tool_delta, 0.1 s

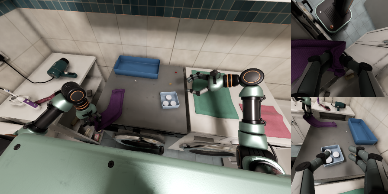R 239 448 364, -79 53 29, 22 -19 96, 46, tips 0 -32 145, 12 30 147, -12 30 147. L -286 583 196, 3 97 -23, -75 -13 -65, 0, tips 0 6 142, 12 -7 144, -12 -8 145. Base. Head 9 57. Camera 1482, 0 84 54, 100 0 0

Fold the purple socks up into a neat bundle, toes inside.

R500500500500500500501t500500499i500501500m500501500 L501490488505501498500t500481489i500516492m500516492 B500500500 E499500
